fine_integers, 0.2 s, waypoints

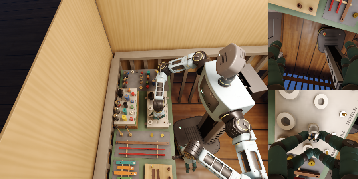R 403 -59 910, 0 -2 -100, -100 -2 0, 13, tips 19 -13 129, 19 16 130, -19 5 126, -19 -5 126. L 338 301 1119, 0 0 -100, 0 -100 0, 112, tips 19 66 131, 19 -66 131, -19 -66 131, -19 66 131. Base. Camera 537 432 2176, 0 -53 -85, -97 19 -12
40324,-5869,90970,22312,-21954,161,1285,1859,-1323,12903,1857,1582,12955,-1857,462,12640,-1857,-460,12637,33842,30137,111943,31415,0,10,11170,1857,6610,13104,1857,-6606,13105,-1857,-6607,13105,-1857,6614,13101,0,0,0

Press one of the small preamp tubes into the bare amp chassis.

40377,-5943,91201,22328,-22022,-50,0,1859,-423,12503,1857,82,12355,-1857,-538,12040,-1857,540,12037,34092,30090,111937,31418,-1,-16,11170,1857,6610,13104,1857,-6606,13105,-1857,-6607,13105,-1857,6614,13101,3,-3,1
